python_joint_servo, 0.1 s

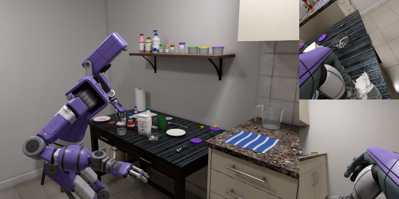R joints -28 23 32 128 -45 -29 128, 321 -489 151, 81 -13 -58, 24 -82 52, 35, tips 15 22 124, 24 72 125, 6 72 125, -10 40 66. L joints -31 40 58 119 95 -73 -59, 229 432 114, 0 0 -100, -76 64 0, 0, tips 14 -36 125, 17 -49 125, 6 -45 63, -10 -43 55. Torso joints 425. Base. Camera 249 -1396 710, 11 97 -23, 99 -12 -2
right.servo_j([-0.488, 0.403, 0.560, 2.242, -0.793, -0.502, 2.227])
right.gripper.move(0.035)
right.move_thumb(0.015, 0.022, 0.124)
right.move_index(0.024, 0.072, 0.125)
right.move_middle(0.006, 0.072, 0.125)
right.move_ring(-0.010, 0.040, 0.066)
left.servo_j([-0.535, 0.698, 1.005, 2.076, 1.654, -1.273, -1.024])
left.gripper.move(0.000)
left.move_thumb(0.014, -0.036, 0.125)
left.move_index(0.017, -0.049, 0.125)
left.move_middle(0.006, -0.045, 0.063)
left.move_ring(-0.010, -0.043, 0.055)
torso.move(0.425)
base.move(0.000, 0.000, 0.000)

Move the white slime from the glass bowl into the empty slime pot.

right.move_ring(-0.010, 0.040, 0.065)
left.servo_j([-0.518, 0.688, 0.948, 2.048, 1.627, -1.242, -1.058])
left.move_thumb(0.016, -0.051, 0.120)
left.move_index(0.019, -0.037, 0.120)
left.move_middle(0.006, -0.044, 0.064)
left.move_ring(-0.010, -0.043, 0.056)
